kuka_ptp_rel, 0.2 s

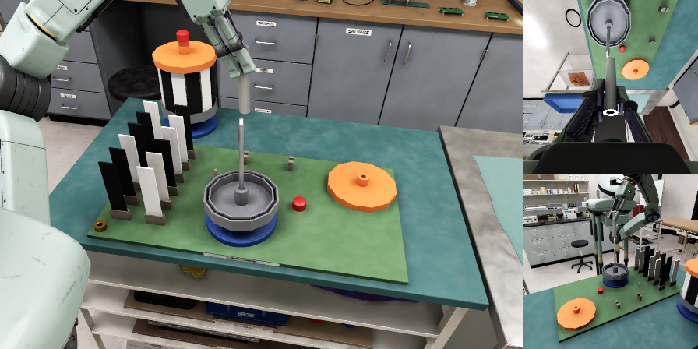R joints -37 122 53 74 49 104 21, 654 -168 390, 4 -45 -89, 100 9 0, 19. Torso joints 601. Base. Camera 43 -368 693, 73 19 -65, 27 -96 3

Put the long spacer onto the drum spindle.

PTP_REL {A1 0.31, A2 -0.45, A3 -1.28, A4 1.21, A5 1.18, A6 1.41, A7 -1.86}
GRIP(0.4)
